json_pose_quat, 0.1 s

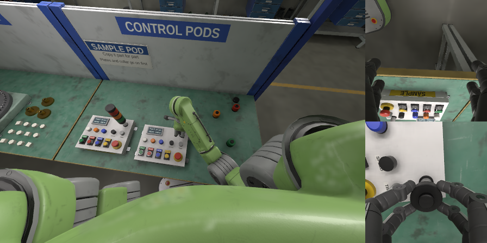R 381 -54 115, 0 0 -100, 92 -40 0, 29, tips 19 -22 146, 18 23 146, -18 23 146, -18 -23 146. L 151 576 124, 31 -9 -95, 28 96 0, 126, tips 18 74 147, 18 -74 147, -18 -74 147, -18 74 147. Base. Head -10 62. Camera 95 -10 778, 46 -8 -88, -18 -98 0
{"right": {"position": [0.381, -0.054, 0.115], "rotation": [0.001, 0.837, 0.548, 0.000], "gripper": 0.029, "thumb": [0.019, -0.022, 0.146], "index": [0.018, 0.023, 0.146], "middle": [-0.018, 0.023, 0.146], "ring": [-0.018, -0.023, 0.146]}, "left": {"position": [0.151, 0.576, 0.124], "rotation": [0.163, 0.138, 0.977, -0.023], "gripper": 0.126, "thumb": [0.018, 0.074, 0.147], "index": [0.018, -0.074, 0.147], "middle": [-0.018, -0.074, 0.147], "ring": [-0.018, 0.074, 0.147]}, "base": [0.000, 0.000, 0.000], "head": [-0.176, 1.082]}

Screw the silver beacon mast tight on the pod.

{"right": {"position": [0.380, -0.054, 0.116], "rotation": [0.001, 0.827, 0.562, -0.001], "gripper": 0.030, "thumb": [0.019, -0.023, 0.146], "index": [0.018, 0.024, 0.146], "middle": [-0.018, 0.024, 0.146]}}
